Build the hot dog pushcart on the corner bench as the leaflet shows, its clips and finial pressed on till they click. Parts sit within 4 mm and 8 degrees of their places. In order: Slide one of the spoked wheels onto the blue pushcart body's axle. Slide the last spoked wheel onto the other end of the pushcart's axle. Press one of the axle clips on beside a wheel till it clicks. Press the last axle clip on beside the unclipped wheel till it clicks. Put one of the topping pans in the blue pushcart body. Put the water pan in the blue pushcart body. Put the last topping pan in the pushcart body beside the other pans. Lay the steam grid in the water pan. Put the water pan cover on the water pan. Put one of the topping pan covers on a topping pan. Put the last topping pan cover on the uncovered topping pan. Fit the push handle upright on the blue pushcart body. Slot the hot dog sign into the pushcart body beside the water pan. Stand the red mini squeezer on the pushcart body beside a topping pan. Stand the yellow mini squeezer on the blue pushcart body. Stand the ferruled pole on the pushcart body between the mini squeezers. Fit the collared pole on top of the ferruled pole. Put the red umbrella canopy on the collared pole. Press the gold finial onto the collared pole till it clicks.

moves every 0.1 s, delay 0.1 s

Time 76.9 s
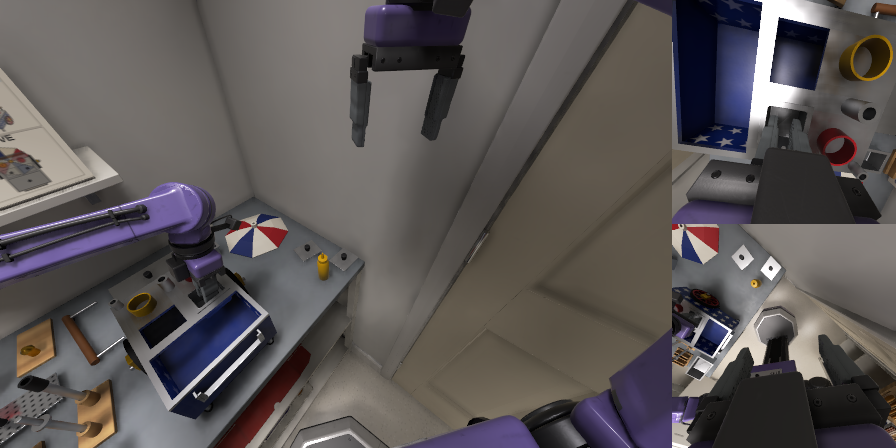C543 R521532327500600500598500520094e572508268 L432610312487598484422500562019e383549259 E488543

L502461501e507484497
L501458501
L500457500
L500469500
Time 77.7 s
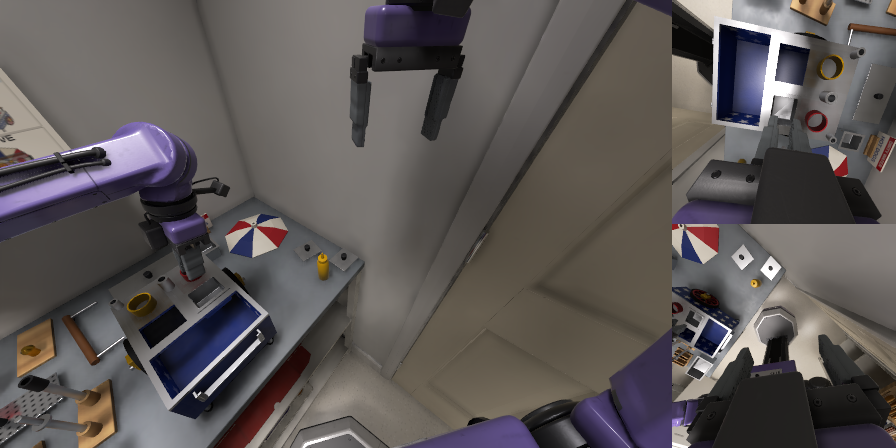C543 R521532327500600500598500520094e572508268 L432589313487598484422500562019e387539256 E488543

hold
hold
R500495500e500495500 L500495500e500496501
R500488500e500488500 L500487500e500488501
R500478500e499480500 L500478500e500480500
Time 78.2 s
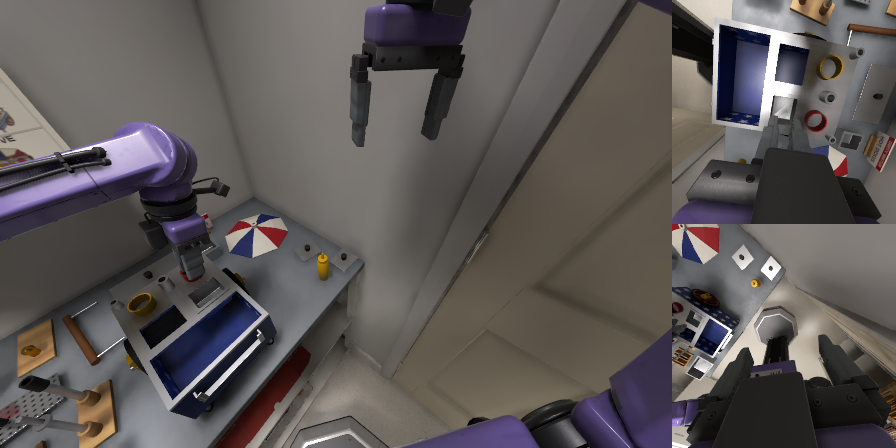C543 R521531327500600500598500520094e572508268 L432589313487598484422500562019e387540256 E488543

R500471499e497476500 L500471499e501474499
R500470499e497475500 L500471499e501473499
R500473500e498475500 L500473499e501474500
R500475500e499475500 L500475500e501475500
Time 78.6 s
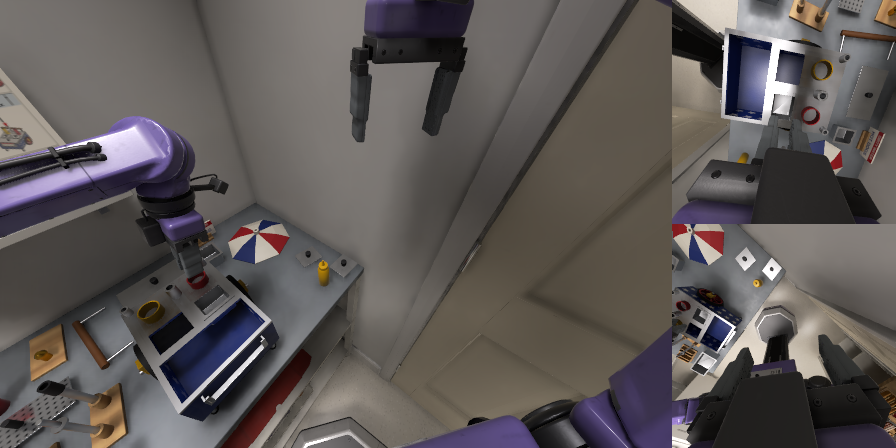C543 R521530327500600500598500520094e571509268 L432588313487598484422500562019e387540256 E488543

R500476501e500475500 L500476501e500476501
R500477500e502475500 L500478500e500476501
R501483500e505477500 L501483500e498479502
hold
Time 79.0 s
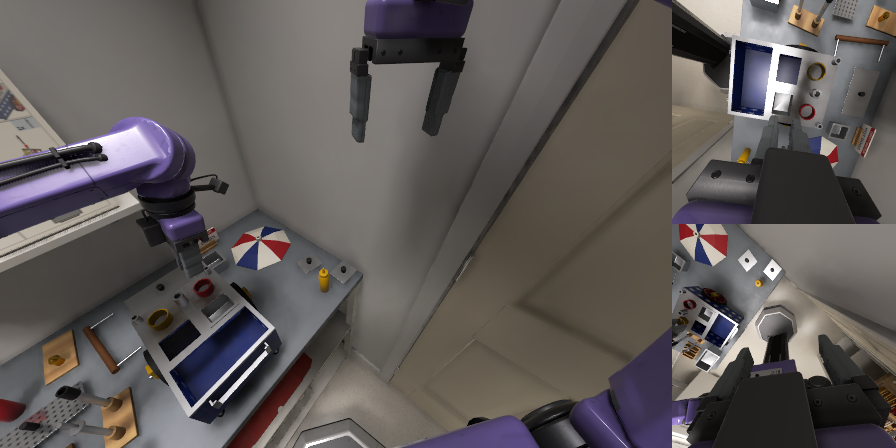C543 R521530327500600500598500520094e571509268 L432588313487598484422500562019e387540256 E488543

R500497500
hold
L499499500
hold
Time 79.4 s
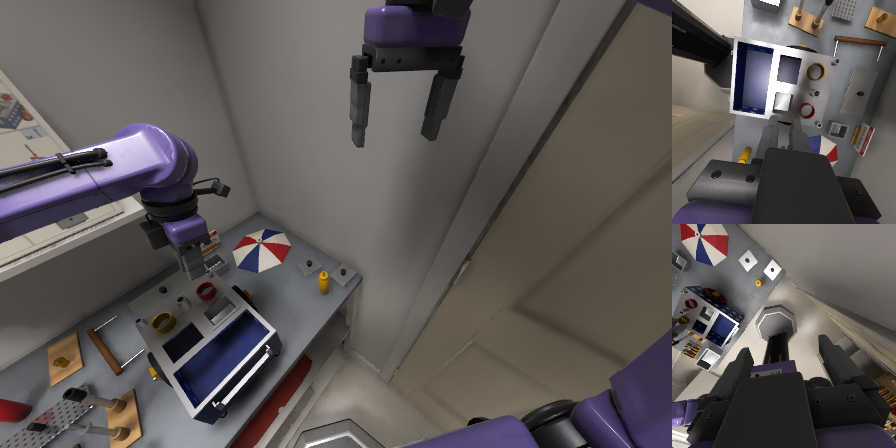C543 R521532327500600500598500520094e572508268 L433590313487598484422500562019e387539256 E488543

hold
B500500501
B500500506
B500500515
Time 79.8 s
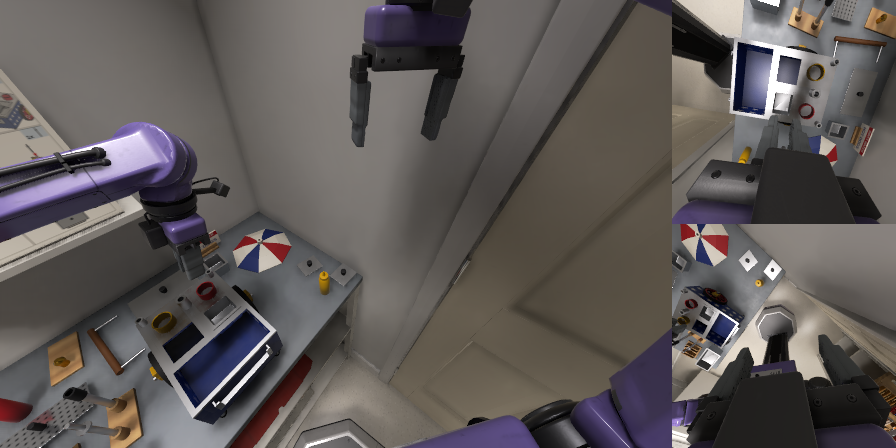C543 R521532327500600500598500520094e572508268 L432589313487598484422500562019e387539256 E488543

B500500526
B500500535
R498499499 L498500499 B500500544
B500500553
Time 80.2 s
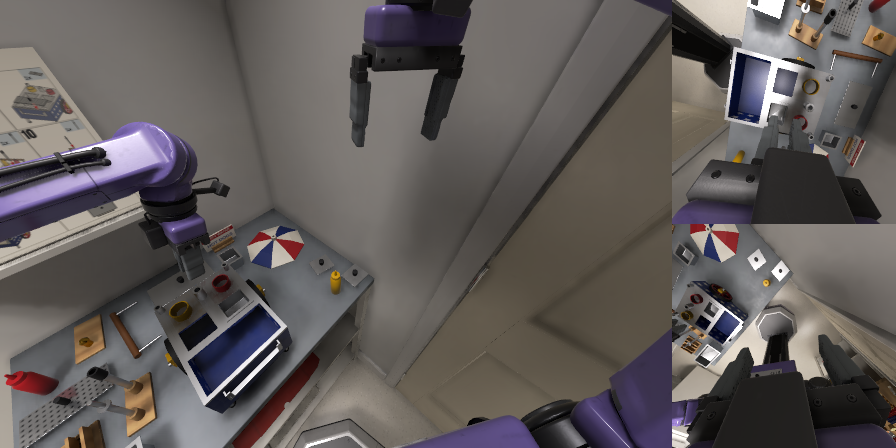C543 R521532327500600500598500520094e572508267 L432589313487598484422500562019e388539258 E488543

B500500560
R499500500 B500500566
L499500499 B500500572
B500500576
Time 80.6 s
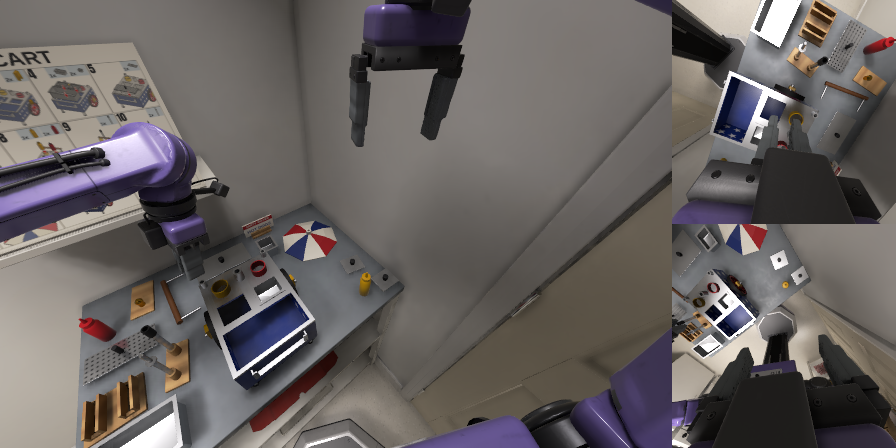C543 R521532327500600500598500520094e573508266 L432590313487598484422500562019e388539259 E488543

B500500579
B500500580
B500500581
B500500580
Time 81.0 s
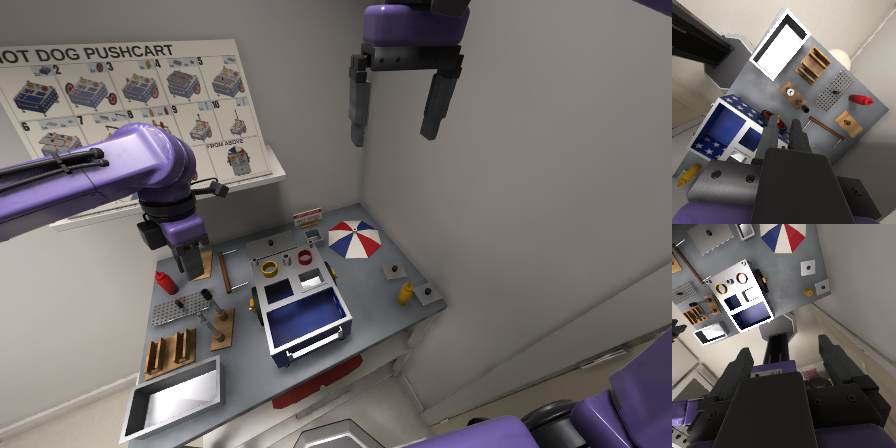C543 R521532327500600500598500520094e573508266 L432590312487598484422500562019e388539259 E488543

B500500578
B500500574
B500500569
B500500563
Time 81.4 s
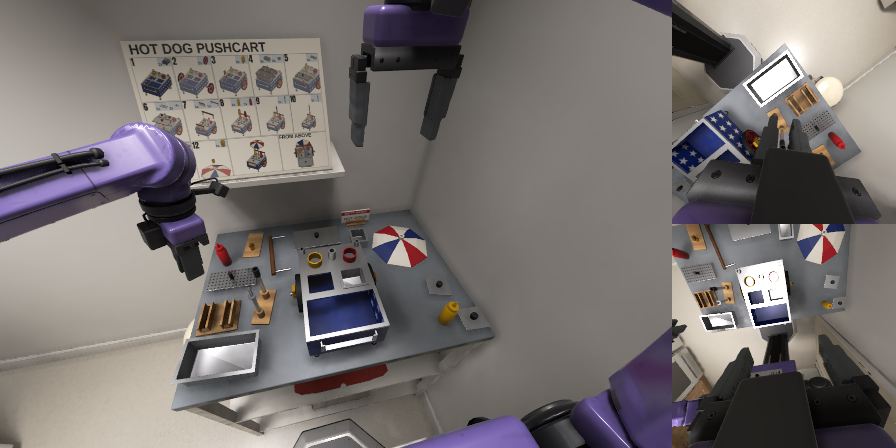C543 R521532327500600500598500520094e573508266 L432590312487598484422500562019e388539259 E488543

L501499500 B500500556
B500500549
B500500540
B500500530
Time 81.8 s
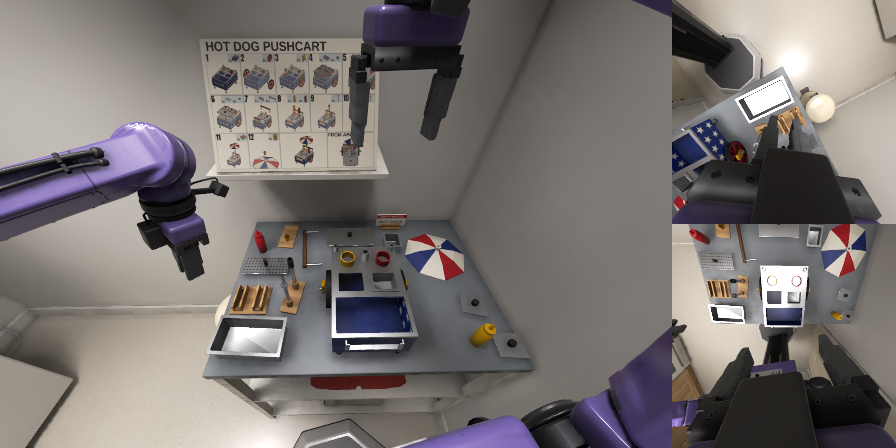C543 R521531327500600500598500520094e572508267 L432589312487598484422500562019e388539258 E488543

B500500520
R502500500 L502500501 B500500511
hold
R502500500
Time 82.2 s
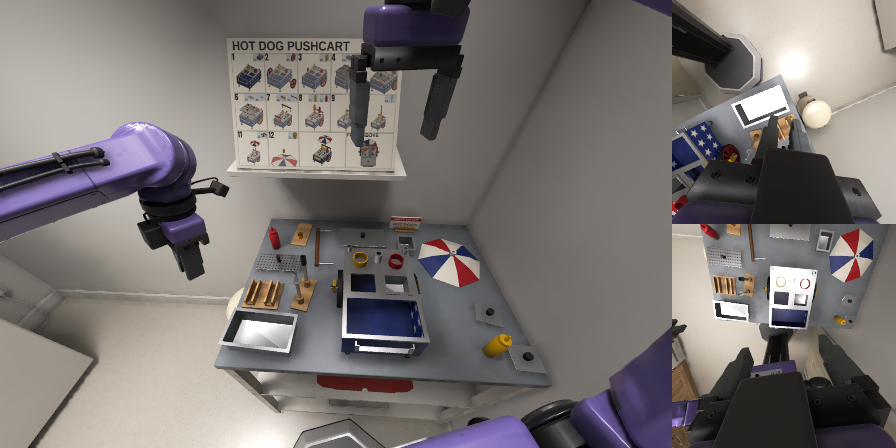C543 R521531327500600500598500520094e572508268 L432590313487598484422500562019e387539256 E488543

hold
hold
hold
L504511499500487500527
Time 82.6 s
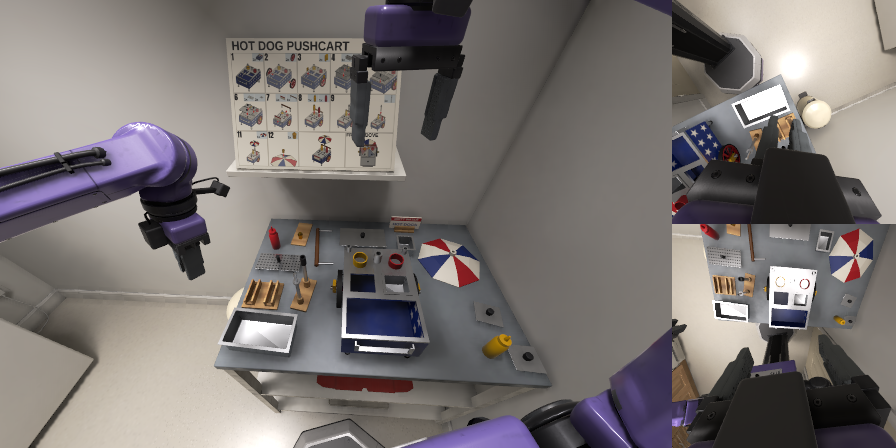C543 R521532327500600500598500520094e572508268 L432590313487598484422500562019e387539256 E488543

L508522498500474500500
L511530497500465500500
L511531497500462500500
L511532497500462500500
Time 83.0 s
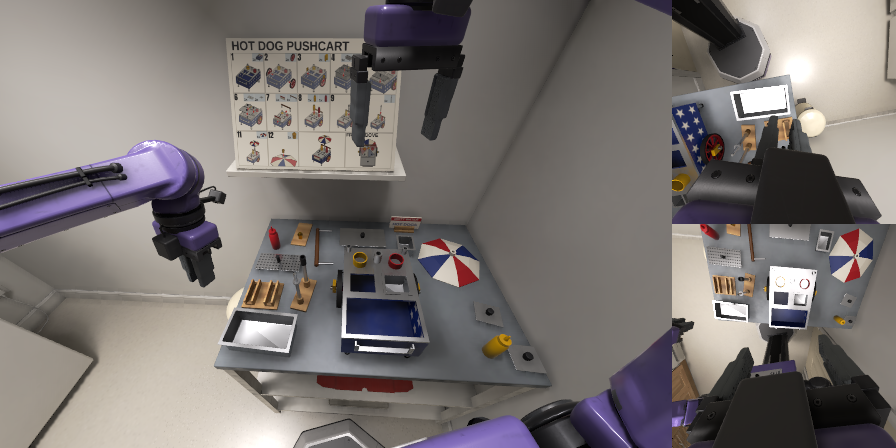C543 R521531327500600500598500520094e572508268 L435597312492598481406500535019e387540257 E488543

L511531497500462500500
L511531497500463500500e496507501
L511531498501463500500
L511532498501463499500
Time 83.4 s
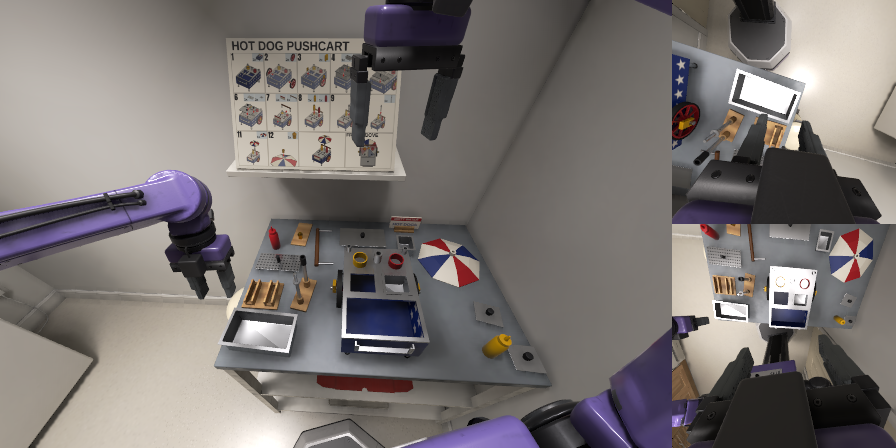C543 R521531327500600500598500520094e572508268 L439609311502598479401499488046e387541257 E488543

L511531498501462499500
L511531498500462499500
L511531499500462500500
L511531499500463500500e499504502
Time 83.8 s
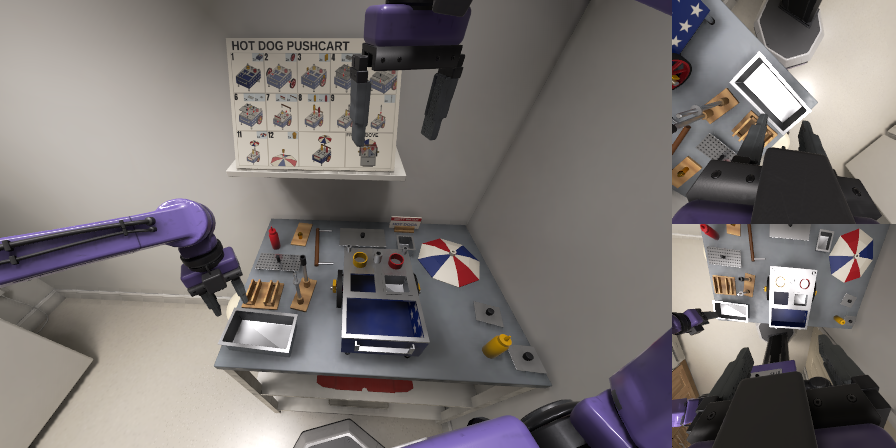C543 R521531327500600500598500520094e572508268 L443620310512598483417500444046e386543257 E488543

L511531499500463500500e499504502
L510531499500463500500e500503503
L510531499501463500500
L510531499501463500500
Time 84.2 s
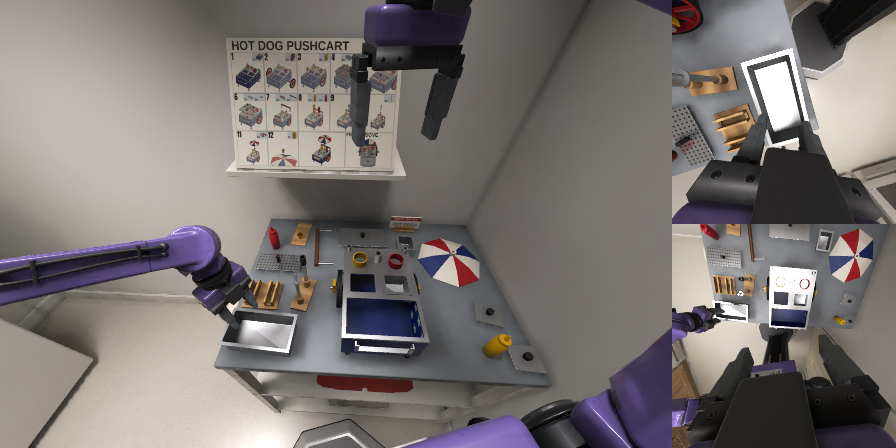C543 R521531327500600500598500520094e572508268 L447632310518598489452499413046e386544259 E488543

L510529499501465500500
L506519500500475500500
L503509500
hold
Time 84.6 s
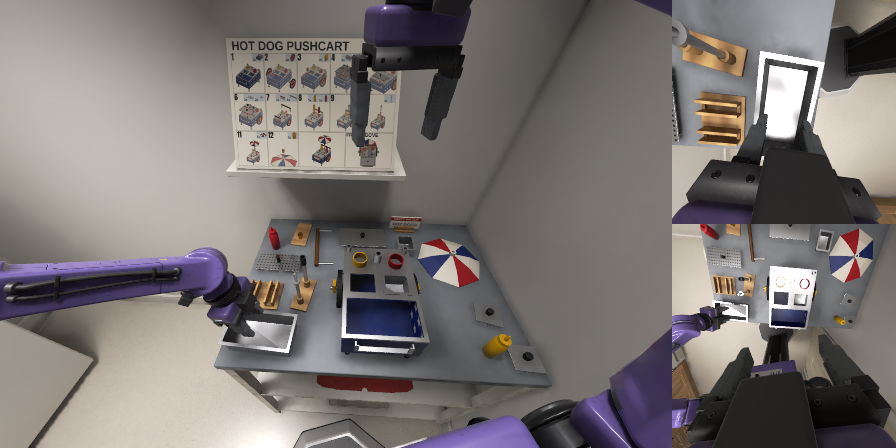C543 R521532327500600500598500520094e572508268 L450641310520598497488500401046e388542261 E488543

hold
hold
L502511499
L504522499501501500500
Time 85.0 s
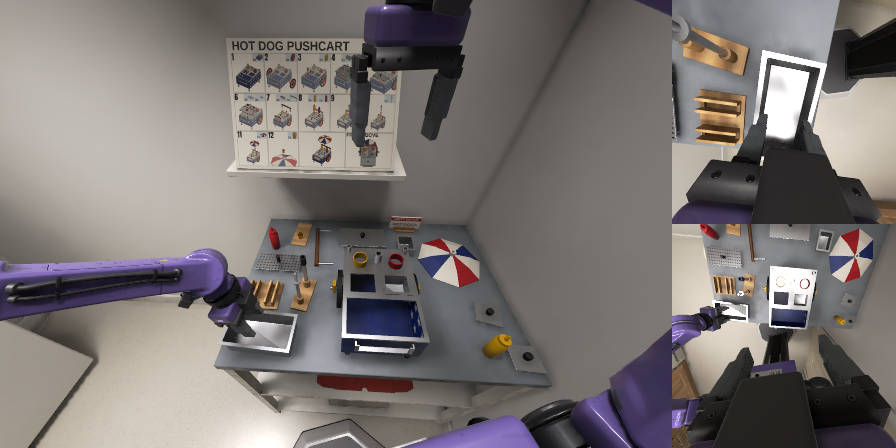C543 R521531327500600500598500520094e572508268 L450641310520598498489500401046e389542261 E488543

L504528499
L503525500e502513512
L502520500e501512509
L502514499500500499500e501509507
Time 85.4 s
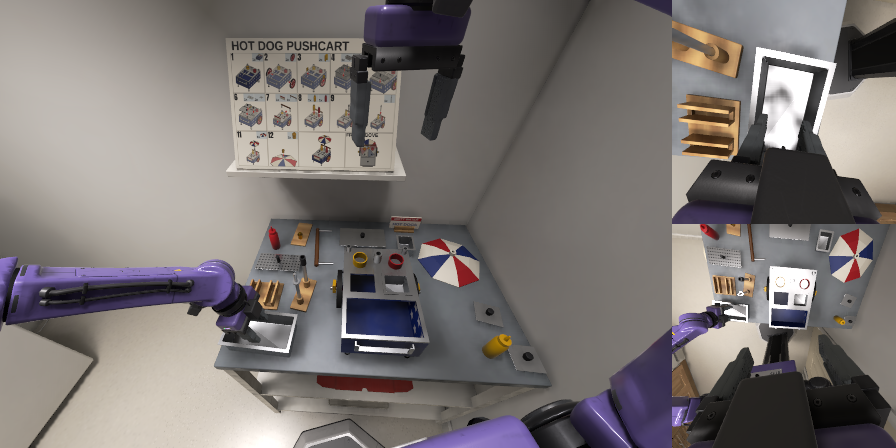C543 R521532327500600500598500520094e572508268 L451650310520598498488500401046e390545265 E488543

L501508499
L501503500500500500516
hold
hold
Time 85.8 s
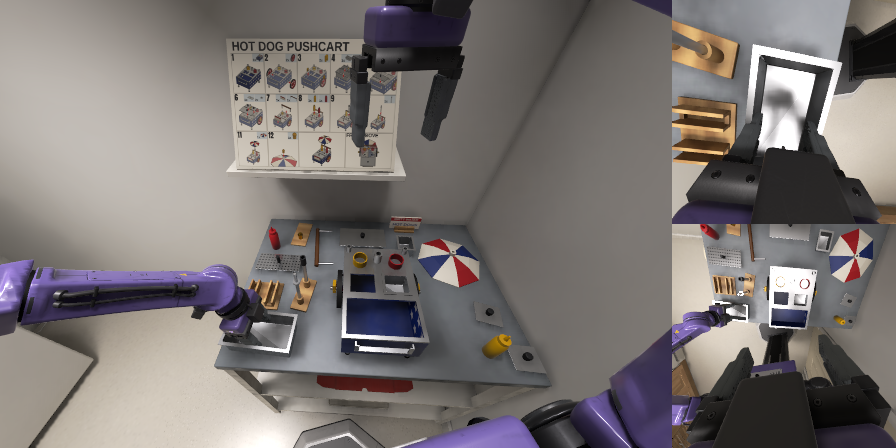C543 R521532327500600500598500520094e572508268 L452653310521598498488500401059e391548267 E488543

L500500500
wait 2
L506481500500500500511
L514462500
L523447500
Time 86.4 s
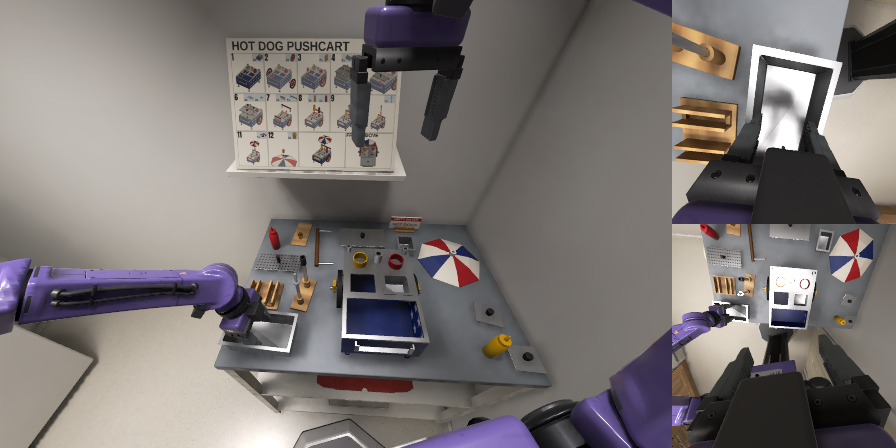C543 R521532327500600500598500520094e572508267 L453650310521598498488500401061e391547267 E488543

L528445499e511474490
L531444499500499500500e513475491
L533444499e515476493
L535446499500499500500e518476495
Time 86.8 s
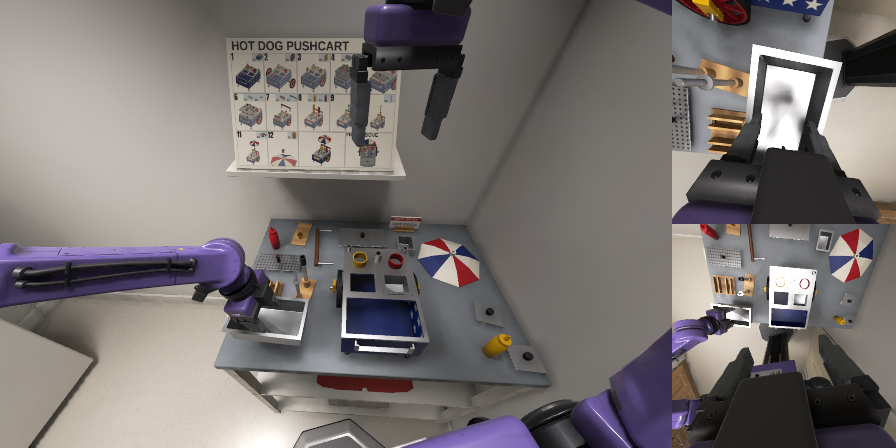C543 R521531327500600500598500520094e572508268 L462631310521598498489500401061e394537263 E488543

L539450499e523478499
L546457499500499500500e529480504
L553466499
L558478499500499500500
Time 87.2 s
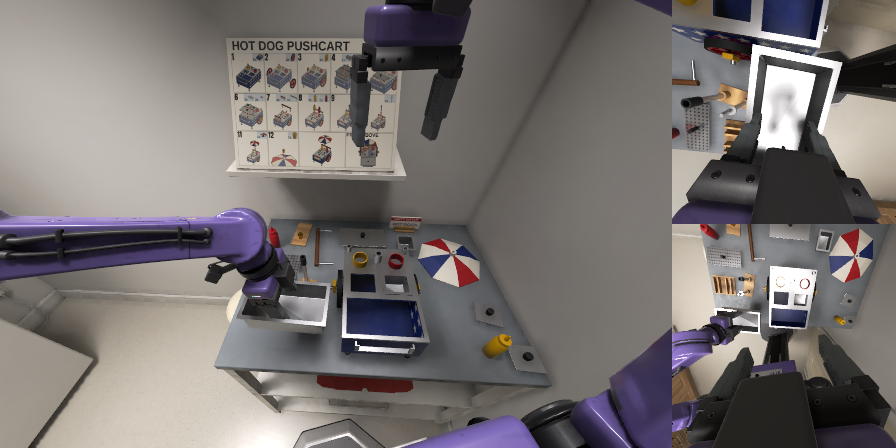C543 R521531327500600500598500520094e572508268 L477614309520598498490500400061e403529263 E488543

L561489499500499500500
L562497499
L563503499500499499500
L563507499
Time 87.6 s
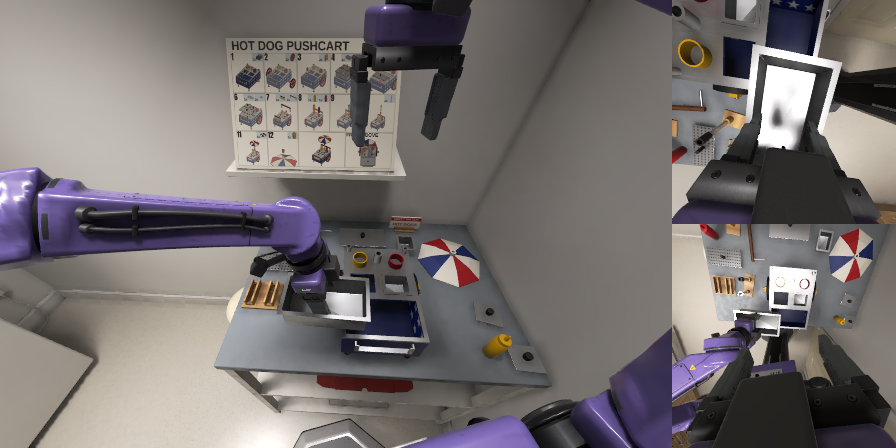C543 R521531327500600500598500520094e572508268 L499610309520598498491500400061e419524268 E488543

L562510499501498499500e551508517
L562512499
L558513499
L540509499500499499500
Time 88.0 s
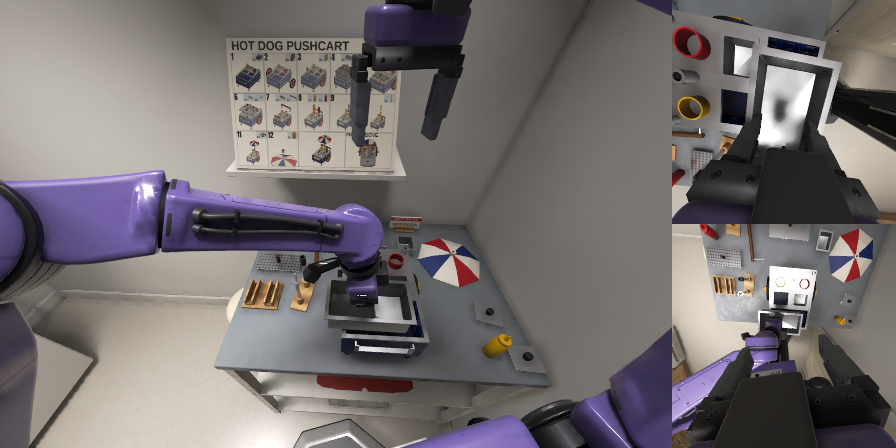C543 R521531327500600500598500520094e572508268 L521614308520598499493500400061e438527274 E488543

L519505499
hold
hold
hold
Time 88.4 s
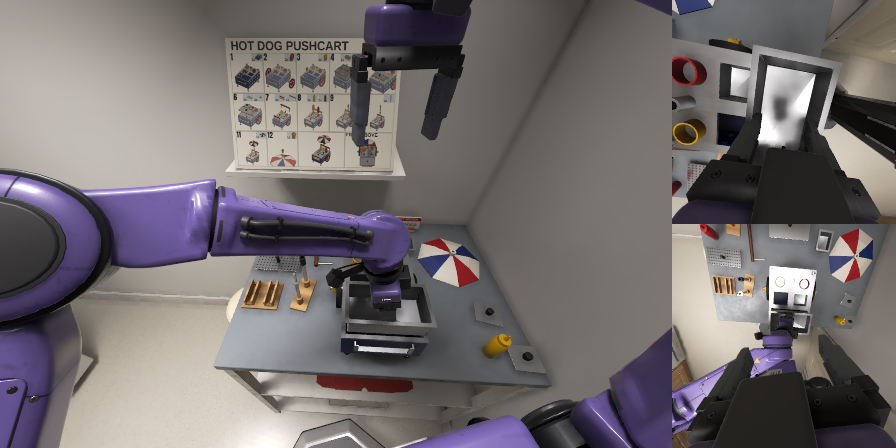C543 R521531327500600500598500520094e571508268 L529616308521598499494500400061e447529276 E488543

L500499501
hold
hold
L500500500
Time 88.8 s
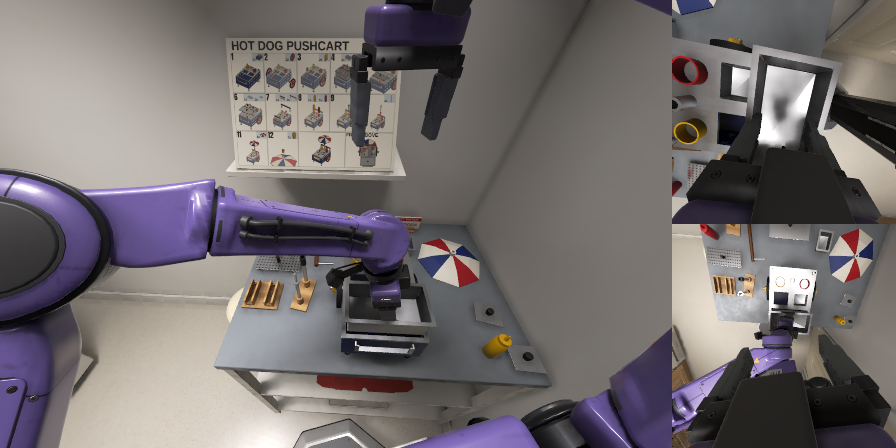C543 R521531327500600500598500520094e571508268 L529616308521598499494500400061e447529276 E488543

L500502500
L500504500
L501506500
L501506500
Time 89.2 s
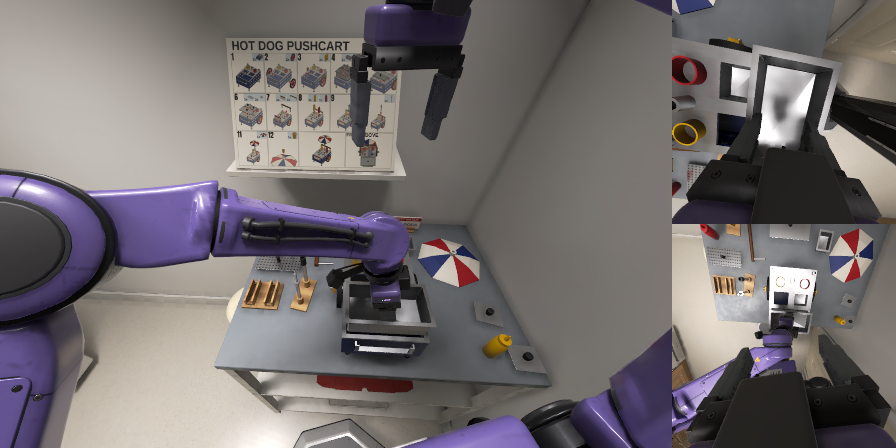C543 R521531327500600500598500520094e572508268 L529617308521598499494500400061e447530276 E488543

L500506500
L499506499
L499507499
L499509499
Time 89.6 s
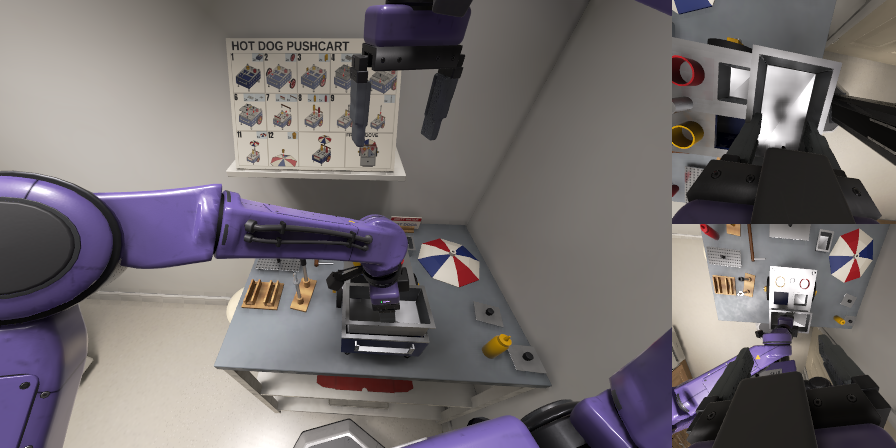C543 R521531327500600500598500520094e572508268 L529619309522598499494500400061e448530277 E488543

L500499500500500501500
hold
hold
hold
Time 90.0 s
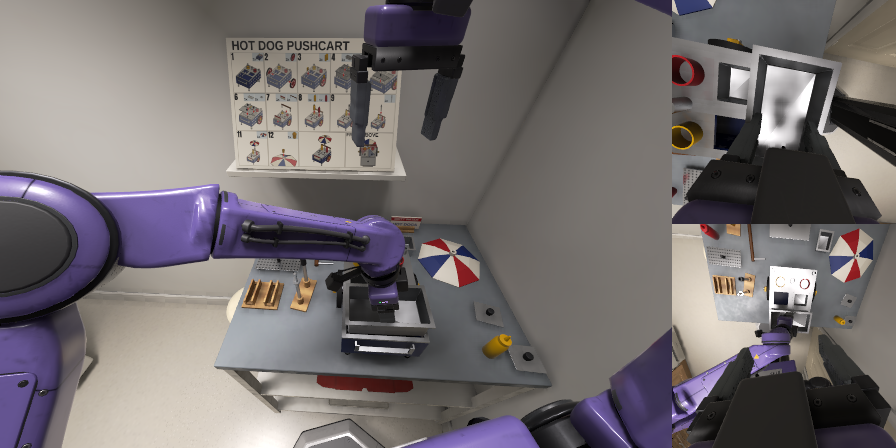C543 R521532327500600500598500520094e572508268 L529619308523597499494500400061e447530277 E488543

hold
hold
hold
L499502499500500502500
L499503498
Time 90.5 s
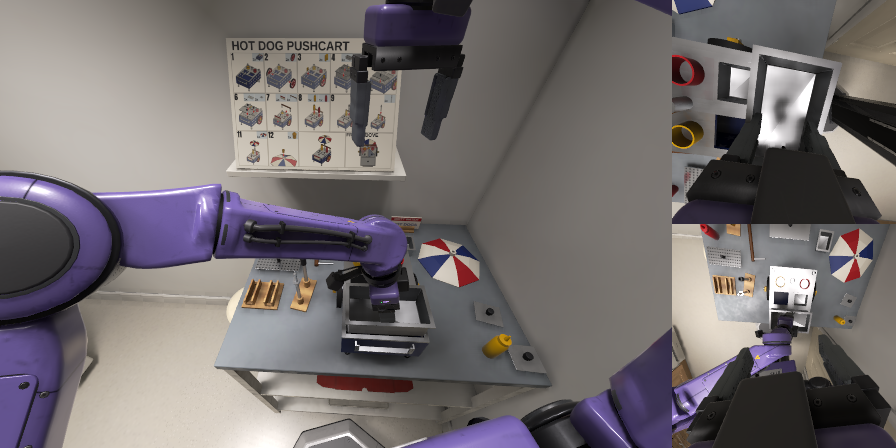C543 R521531327500600500598500520094e572508268 L529618309522598499494500400061e448530277 E488543

L499504498
hold
L499504499500501502500
hold
